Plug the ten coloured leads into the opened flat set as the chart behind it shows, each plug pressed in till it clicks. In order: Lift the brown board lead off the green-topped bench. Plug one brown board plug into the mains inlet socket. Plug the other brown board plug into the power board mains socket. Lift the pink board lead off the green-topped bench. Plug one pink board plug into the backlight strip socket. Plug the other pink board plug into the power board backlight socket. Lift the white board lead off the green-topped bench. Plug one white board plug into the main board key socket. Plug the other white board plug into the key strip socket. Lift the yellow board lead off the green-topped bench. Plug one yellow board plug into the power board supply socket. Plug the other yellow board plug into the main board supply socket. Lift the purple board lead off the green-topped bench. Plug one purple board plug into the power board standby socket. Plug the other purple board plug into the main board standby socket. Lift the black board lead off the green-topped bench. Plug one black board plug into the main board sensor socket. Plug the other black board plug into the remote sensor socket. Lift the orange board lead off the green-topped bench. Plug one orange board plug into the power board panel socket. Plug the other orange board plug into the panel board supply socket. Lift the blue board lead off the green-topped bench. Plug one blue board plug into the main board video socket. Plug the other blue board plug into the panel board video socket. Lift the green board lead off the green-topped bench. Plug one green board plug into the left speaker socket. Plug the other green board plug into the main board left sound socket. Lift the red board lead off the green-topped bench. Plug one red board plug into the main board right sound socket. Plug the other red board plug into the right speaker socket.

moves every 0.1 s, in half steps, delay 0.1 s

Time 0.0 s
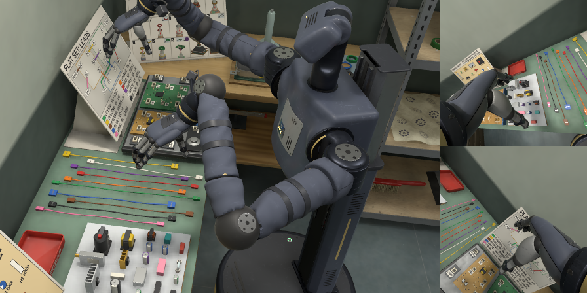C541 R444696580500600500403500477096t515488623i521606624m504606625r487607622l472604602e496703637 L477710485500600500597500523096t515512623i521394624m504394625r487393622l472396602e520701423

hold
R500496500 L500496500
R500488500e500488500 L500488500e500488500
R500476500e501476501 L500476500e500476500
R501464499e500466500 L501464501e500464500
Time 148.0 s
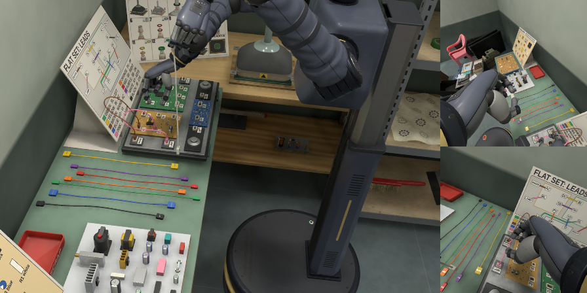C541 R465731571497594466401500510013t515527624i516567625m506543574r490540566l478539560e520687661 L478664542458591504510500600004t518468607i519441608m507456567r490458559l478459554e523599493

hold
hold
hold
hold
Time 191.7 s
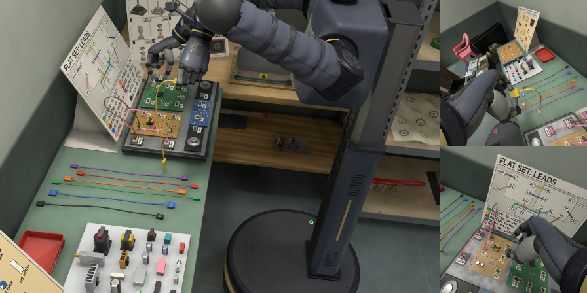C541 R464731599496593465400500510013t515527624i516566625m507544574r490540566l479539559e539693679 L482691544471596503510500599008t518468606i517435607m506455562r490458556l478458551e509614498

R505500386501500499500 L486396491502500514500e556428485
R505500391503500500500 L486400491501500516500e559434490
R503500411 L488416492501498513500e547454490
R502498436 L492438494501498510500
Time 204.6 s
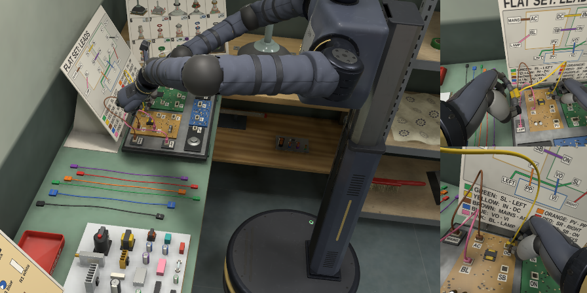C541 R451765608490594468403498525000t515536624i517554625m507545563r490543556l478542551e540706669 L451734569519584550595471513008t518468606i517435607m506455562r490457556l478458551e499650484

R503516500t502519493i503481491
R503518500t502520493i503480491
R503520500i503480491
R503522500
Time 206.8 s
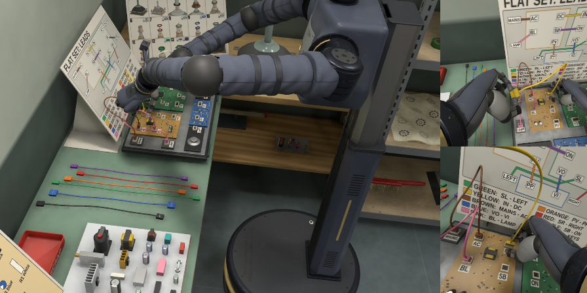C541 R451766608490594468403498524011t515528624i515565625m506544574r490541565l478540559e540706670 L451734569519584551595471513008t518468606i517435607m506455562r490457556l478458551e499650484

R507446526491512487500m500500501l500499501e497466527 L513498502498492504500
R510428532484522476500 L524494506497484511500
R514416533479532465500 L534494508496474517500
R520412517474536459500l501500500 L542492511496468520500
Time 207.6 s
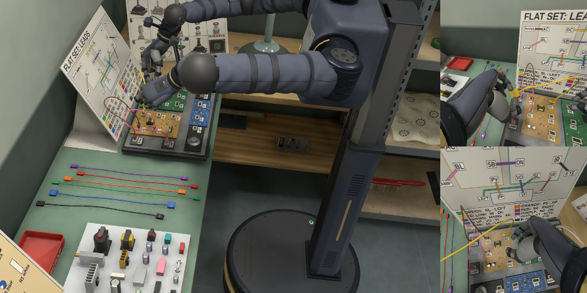C541 R461734607512578439434552554011t515529624i515566625m506544574r490541566l479539560e534694673 L463731572481587546588494547008t518468606i517435607m506455562r490457556l478458551e497652491

R539442403473536457500e459500454 L513498502498490507500
R534456400477532462500e462506448 L506500500500494503500
R524480398480526469500 L503500500500498500500
R505498412487516479500
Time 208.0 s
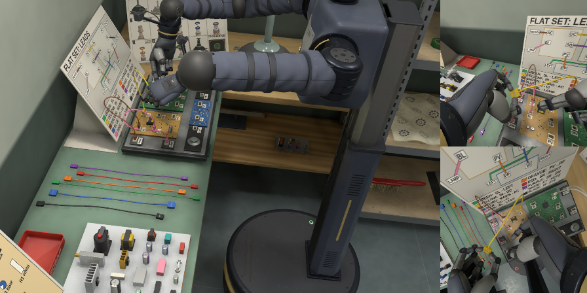C541 R468725585514562423465576555011t515529624i515566625m506544574r490541566l479539560e526696663 L465731572476586544585497552008t518468606i517435607m506455562r490457556l478458551e496653494

R485510438
R476510465
R482506483500500500500
R492500494
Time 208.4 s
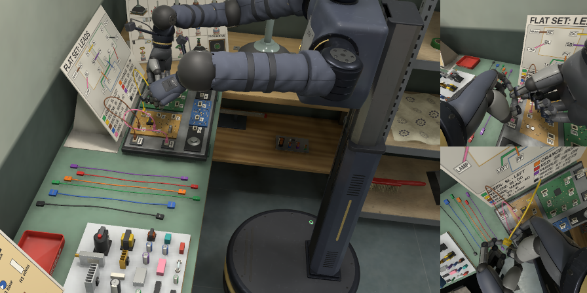C541 R464726576515560421470579554011t515529624i515566625m506544574r490541566l479539560e521696654 L464731572476586544585497552008t518468606i517435607m506455562r490457556l478458551e496653494

hold
R500500500 L500500500
hold
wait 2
R497506503483498493500t500505500i500496500
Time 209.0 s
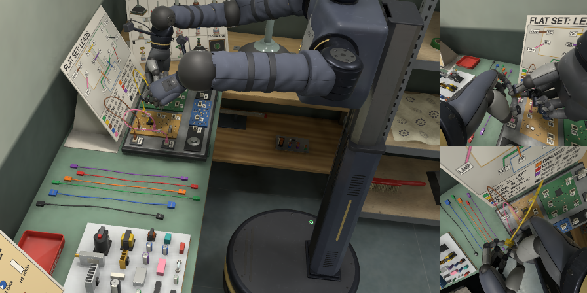C541 R464726576515560421470579554011t515529624i515566625m506544574r490541566l479539560e521696654 L464731572476586544585497552008t518468606i517435607m506455562r490457556l478458551e496653494

R493512504468494488500i500495500
R493510504475496490500t500505500i500495500
Rt500505500i500495500
Rt500505500i501495500
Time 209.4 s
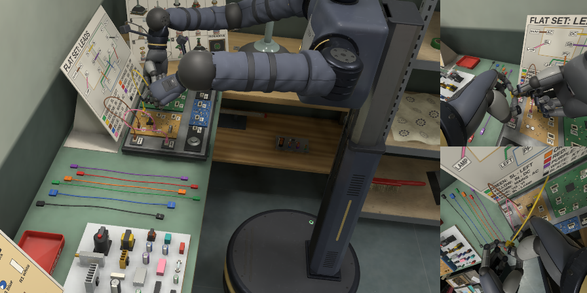C541 R463728576520546413474588540003t515534625i515561626m506544574r490541566l479539560e524700654 L464731573476586544585497552008t518468606i517435607m506455562r490457556l478458551e496653494

Rt500505500i501495500
Ri501494500
Rt500505499i500495499m500500499
Rt501511497i502489497m500500497r500500498l500500498 Lt500496498i501504498
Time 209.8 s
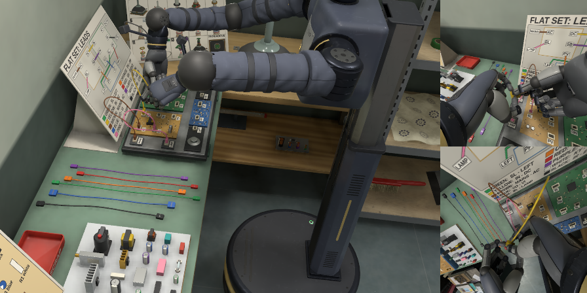C541 R463727576520546413474588540000t515537625i516557627m506544574r490541566l479539560e524700654 L465731572476586544585497552008t518468606i517435607m506455562r490457556l478458551e496653494

Rt501516495i502485495r500500497 Lt500499499i500502499
Rm500500497l501500497 Lt500501500i500499500
Rm500500497r500500497 Lt500502500i500498500
Rt502515495m500500497r500500497l501500497 Lt500504501i500496500
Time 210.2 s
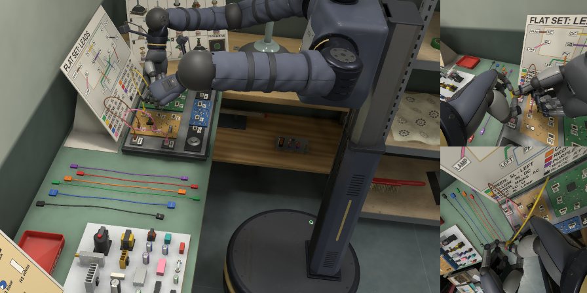C541 R463727576520546413474588540000t514538625i516556626m506544571r490541563l479539557e524700654 L464731572476586544585497552009t518469606i517434607m506455562r490457556l478458551e496653494

Rm500500497r500500497 Lt500505501i499495500
Lt499508501i499495500m500501505r500502503l500502504
Rm500500497r500500497l500500498 Lt499507501m500502507r500503504l500501503
Lt499504500m500502507r500500505l501502505
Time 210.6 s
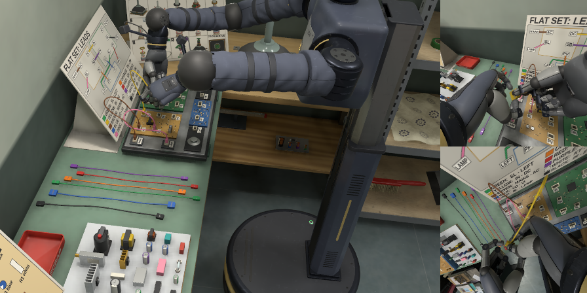C541 R463727576520546413474588540000t514538625i516556626m506544567r491540560l479539554e524700654 L464731572476586544585497552018t518476607i517428607m506456565r490458558l478459553e496653494

Rm500500497l500501498 Lt499502499m500500506r500500503l501500503
Rm500500497r499501498 Lm500500505l500500503
R498496504 Lr500500502l500500502
R497494511 L501498499r500500502
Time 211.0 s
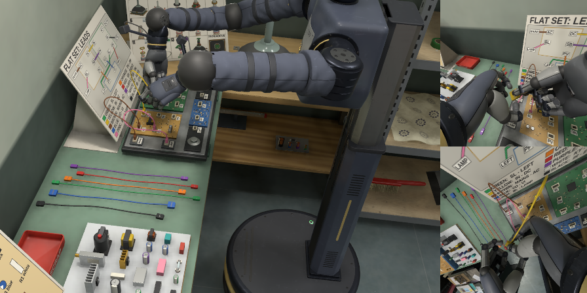C541 R463727576520546413474588540000t514538625i516556626m506544564r490541557l479540552e523700655 L464731572476586544585497552021t517479607i517428607m506457573r490459562l478460557e496653494

R493494528503494506500m500501499r500502499l500501499 L506496489r500500502l501500501
R490494546508488515500 L509494484r500500502l501500501
R495502569516478526500 L500496494502508496500
R501512585524468535500 L487500512502516490500l500501501
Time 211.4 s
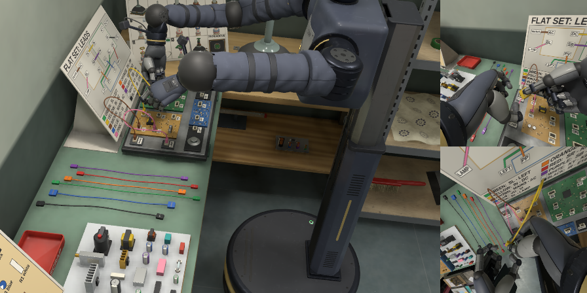C541 R461726583522551417465584542000t514538625i516556626m506545562r490542556l478541551e525697660 L466730570477586545586496551021t517479607i517428607m506457574r490459564l479460559e497652491

R503518594526464541500 L474506528502520487500r500501501
R503518594527462543500e544484568 L470508538502524485500
R505520592527462543500e549482566 L468510539504526483500e498492513
R505520590527464543500 L467508538504526483500
